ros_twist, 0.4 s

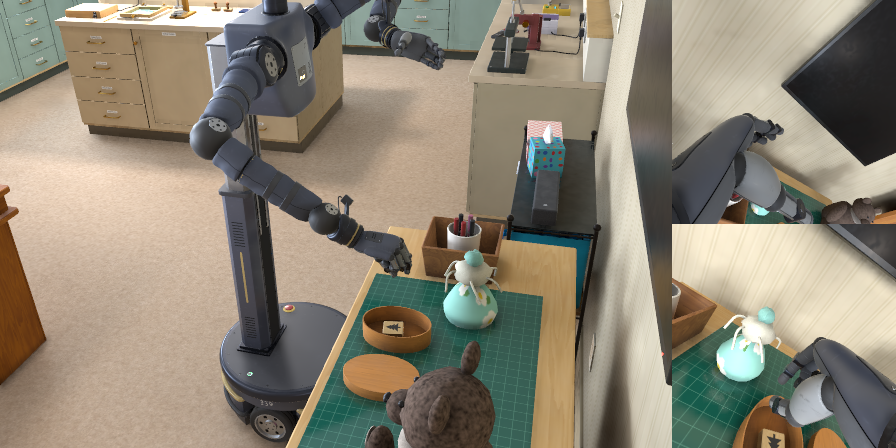R 524 -511 1007, 34 14 -93, 94 0 35, 8, tips 15 31 125, 16 63 125, 6 44 75, -10 40 66, -22 39 60. L 473 -62 1388, 28 -95 -13, -95 -30 10, 96, tips 15 12 123, 21 -106 124, 4 -106 125, -13 -107 122, -28 -104 102. Camera 810 -1808 1909, -28 82 -50, 95 30 -4

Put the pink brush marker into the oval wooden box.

right_twist: {linear: {x: 0.000, y: 0.061, z: 0.029}, angular: {x: 0.25, y: -0.15, z: -0.32}}
right_gripper: {position: 0.007}
right_thumb: {thumb_x: 0.000, thumb_y: 0.000, thumb_z: 0.000}
right_index: {index_x: 0.000, index_y: 0.000, index_z: 0.000}
right_middle: {middle_x: 0.000, middle_y: 0.000, middle_z: 0.000}
right_ring: {ring_x: 0.000, ring_y: 0.000, ring_z: 0.000}
right_little: {little_x: 0.000, little_y: 0.000, little_z: 0.000}
left_twist: {linear: {x: 0.000, y: 0.000, z: 0.000}, angular: {x: 0.00, y: 0.00, z: 0.00}}
left_gripper: {position: 0.096}
left_thumb: {thumb_x: 0.000, thumb_y: 0.000, thumb_z: 0.000}
left_index: {index_x: 0.000, index_y: 0.000, index_z: 0.000}
left_middle: {middle_x: 0.000, middle_y: 0.000, middle_z: 0.000}
left_ring: {ring_x: 0.000, ring_y: 0.000, ring_z: 0.000}
left_little: {little_x: 0.000, little_y: 0.000, little_z: 0.000}
